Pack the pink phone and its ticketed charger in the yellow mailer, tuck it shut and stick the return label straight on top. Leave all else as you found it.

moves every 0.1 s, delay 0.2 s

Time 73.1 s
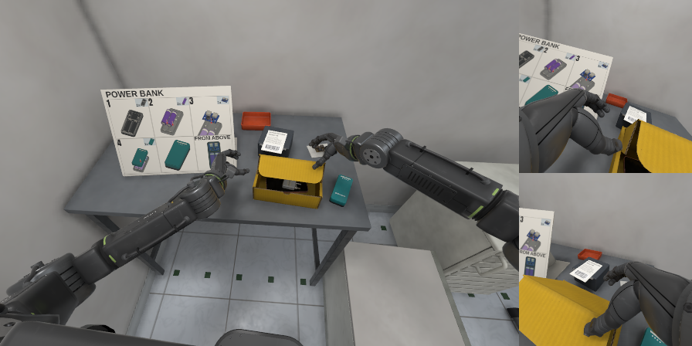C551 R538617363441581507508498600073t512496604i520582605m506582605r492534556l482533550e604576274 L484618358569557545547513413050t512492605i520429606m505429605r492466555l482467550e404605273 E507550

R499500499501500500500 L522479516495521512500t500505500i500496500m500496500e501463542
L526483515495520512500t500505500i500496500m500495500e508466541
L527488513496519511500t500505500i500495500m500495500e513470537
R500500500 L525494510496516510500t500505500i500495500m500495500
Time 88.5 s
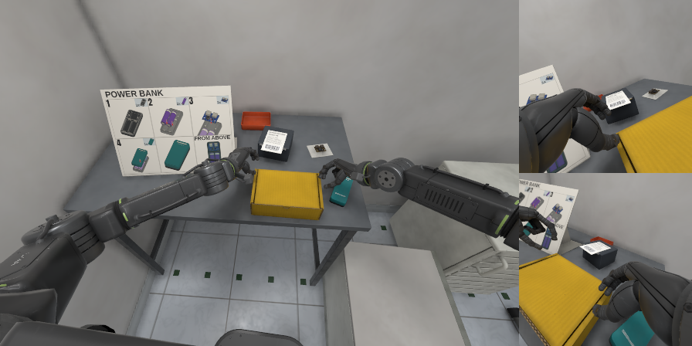C551 R546634352450587496480493598020t513523605i520555605m505556605r492534556l483533550e608573270 L494630367544583534490542410032t513482604i520438605m506437605r492466555l482467550e412598287 E507550

R482494509503484499500t500505500i500495500m500495500 L524508531525502506500t500505501i500499501m500500501r500500501l500500501
R487495507502489499500i500495500m500495500 L521518531521502505500i500499500e556527493
R492496504t500505500i500494500m500495500 L515526529514501504500e558523492
R496498500501497500500t500505500i500494500m500495500 L510525520508501502500e547516493
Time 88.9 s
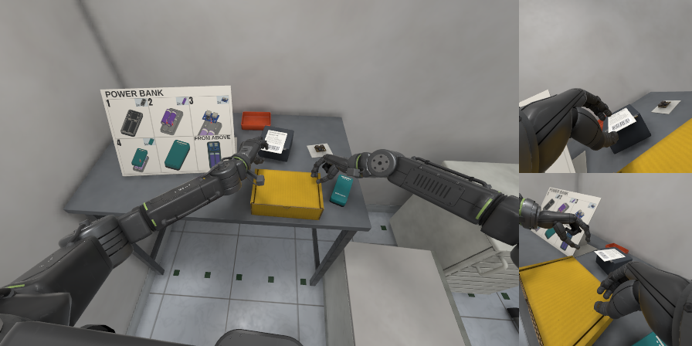C551 R540632354453587489461490592007t513529605i520548606m505549605r492534556l483533550e602576275 L502630378540574555484564425027t513479604i520440605m505439605r492466555l482467549e427606286 E507550

R499499499501499500500t500505500m500495500 L505517510503500501500e531509495
R499499498t500503499i499497499m500499499
Rt501510497i498494498m500495498r500500499l500500499
Rt502518492i497491496m499492495r500500497l500500498
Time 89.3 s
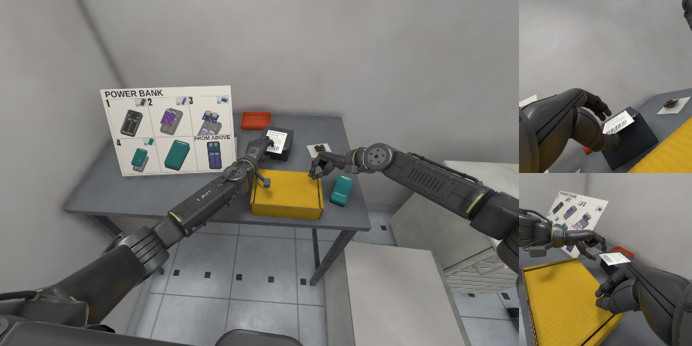C551 R538632355453588488458490590000t513534605i520543606m505543605r492534556l483533550e601576275 L505636385539569561481571432030t513482604i520439605m505439605r492466555l482467550e438610284 E507550

Rt502517493m499492496
Rt501506498i499497499m500497499l501500498 L499500499
Rt501502499i500498499m500499500r499500498l500500498 L500502501
Ri500498499m500499500r499500498l500500498 L500505503
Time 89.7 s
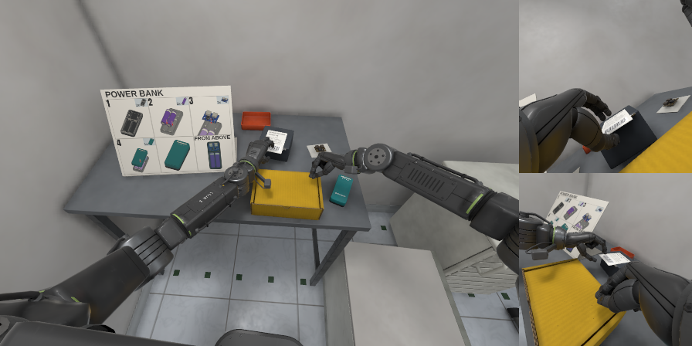C551 R539632355453588489458489590000t512538604i520541605m505541604r492534553l482533548e602576275 L505637385538569561481571432030t513482604i520439605m505439605r492466555l482467550e438610284 E507550

Rl500500498 L501508508501500500500
Rr500501499l500501499 L502512512
L503512514500500500500
Rm500498499 L504511513
